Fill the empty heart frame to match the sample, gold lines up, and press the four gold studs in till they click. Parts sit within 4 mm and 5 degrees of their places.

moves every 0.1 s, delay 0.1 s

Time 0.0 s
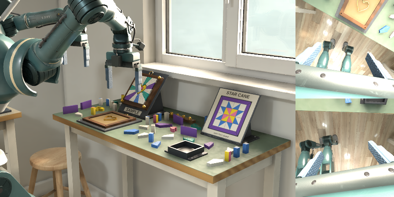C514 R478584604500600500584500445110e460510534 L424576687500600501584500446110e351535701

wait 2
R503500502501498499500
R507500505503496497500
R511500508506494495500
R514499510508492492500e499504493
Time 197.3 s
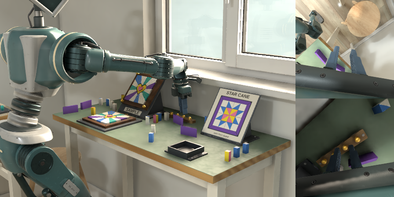C514 R540637709509600503533500405021e513571637 L377610774500600500518500598027e304558754

R500511500
R500507500
R500503500
R500502500
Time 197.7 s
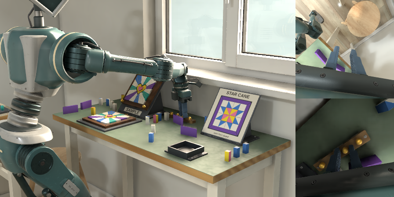C514 R540641709509600503533500405021e512573638 L377610774500600500518500598027e304558754

R500501500500500500478
hold
hold
hold
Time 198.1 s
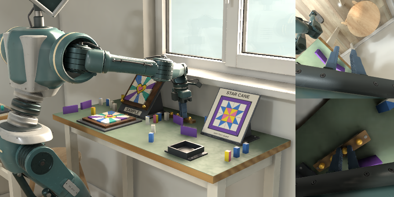C514 R540641709509600503533500405013e512573638 L377610774500600500518500598027e304558754

hold
hold
R500494500
R499487500
R494478499
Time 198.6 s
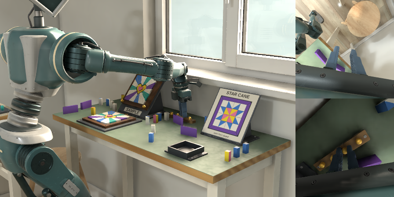C514 R540640709509600503533500406012e512573637 L377610774500600500518500598027e304558754

R486473499
R472470497
R459471494
R450477492
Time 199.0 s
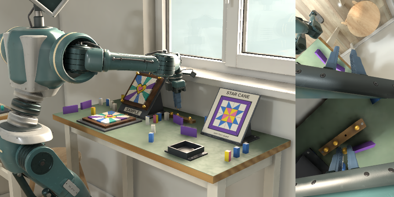C514 R531628708510599504533500406012e514568634 L377610774500600500518500598027e304558754

R445484491
R442494491
R442502493
R442512496
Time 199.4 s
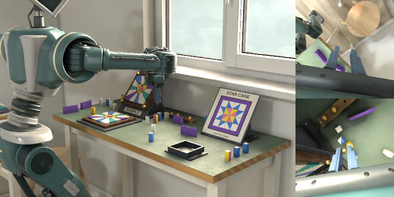C514 R510622705510599504533500406012e515565629 L377610774500600500518500598027e304558754

R445520500
R455526503
R468527505
R482522504
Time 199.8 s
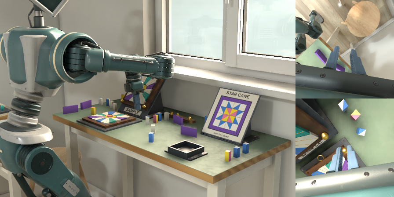C514 R486632705509600503533500406012e513570636 L377610774500600500518500598027e304558754

R492516502
R498508501
hold
R500500500
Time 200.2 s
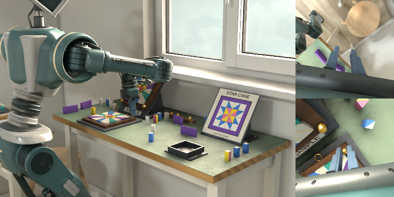C514 R483637706509600503533500405012e512574639 L377610774500600500518500598027e304558754

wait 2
R501501500
R501501501
R501502501
R500502501
R500502500
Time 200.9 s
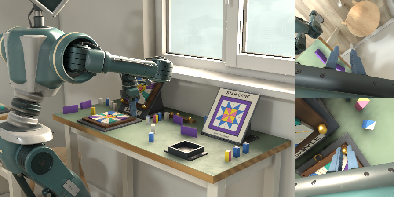C514 R483638707509600503533500405012e512574639 L377610774500600500518500598027e304558754

R500503500
R500504500
R500505500
R500506500
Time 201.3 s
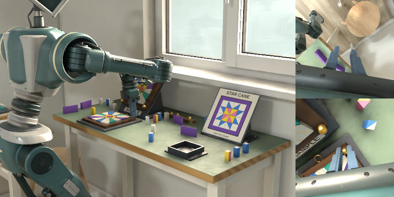C514 R483638707509600503533500405012e511575639 L377610774500600500518500598027e304557754

R500507500500500500500
hold
hold
R500504500
R500501500
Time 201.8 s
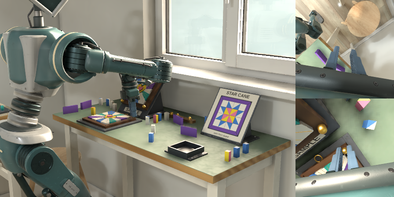C514 R483638707510599503533500405012e511575639 L377610774500600500518500598027e304557754

R500499500
R500497500
R500496500
hold
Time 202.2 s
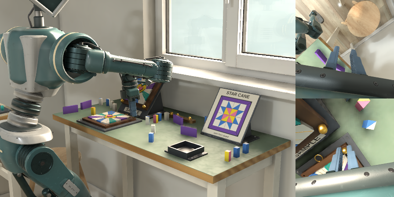C514 R483638707509600503533500406012e511574639 L377610774500600500518500598027e304558754

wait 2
R500501500
R500503500
R500504500
R500504500
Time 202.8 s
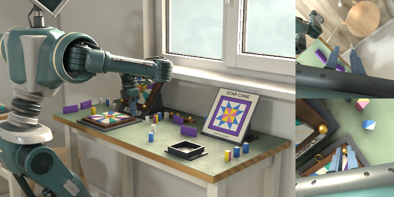C514 R483638707509600503533500405012e511574639 L377610774500600500518500598027e304558754

R500503500
R500505500
R500506500
hold
R500507500
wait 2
R500504500
R500501500
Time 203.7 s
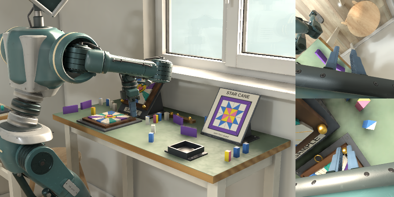C514 R483638707510599503533500405012e511575639 L377610774500600500518500598027e304557754

R500499500
R500496500e501494500
hold
hold
